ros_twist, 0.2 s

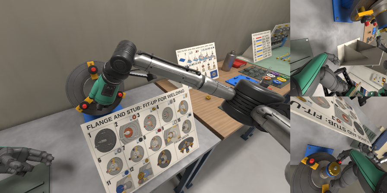R 507 72 265, 84 33 -43, -53 35 -78, 73, tips 15 3 124, 24 91 126, 6 91 126, -10 40 66, -22 39 60. L 323 276 162, -48 -88 7, -46 31 83, 75, tips 15 -2 124, 23 -92 126, 6 -91 125, -10 -40 66, -22 -39 60. Base. Head -10 36. Camera 104 -14 544, 77 -14 -62, -17 -99 1

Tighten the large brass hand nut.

right_twist: {linear: {x: -0.030, y: -0.067, z: 0.149}, angular: {x: 0.00, y: 0.00, z: 0.00}}
right_gripper: {position: 0.072}
right_thumb: {thumb_x: 0.000, thumb_y: 0.000, thumb_z: 0.000}
right_index: {index_x: 0.000, index_y: 0.000, index_z: 0.000}
right_middle: {middle_x: 0.000, middle_y: 0.000, middle_z: 0.000}
right_ring: {ring_x: 0.000, ring_y: 0.000, ring_z: 0.000}
right_little: {little_x: 0.000, little_y: 0.000, little_z: 0.000}
left_twist: {linear: {x: 0.000, y: 0.000, z: 0.000}, angular: {x: 0.00, y: 0.00, z: 0.00}}
left_gripper: {position: 0.075}
left_thumb: {thumb_x: 0.000, thumb_y: 0.000, thumb_z: 0.000}
left_index: {index_x: 0.000, index_y: 0.000, index_z: 0.000}
left_middle: {middle_x: 0.000, middle_y: 0.000, middle_z: 0.000}
left_ring: {ring_x: 0.000, ring_y: 0.000, ring_z: 0.000}
left_little: {little_x: 0.000, little_y: 0.000, little_z: 0.000}
cmd_vel: {linear: {x: 0.000, y: 0.000}, angular: {z: 0.00}}
head: {pan: 0.00, tilt: 0.00}
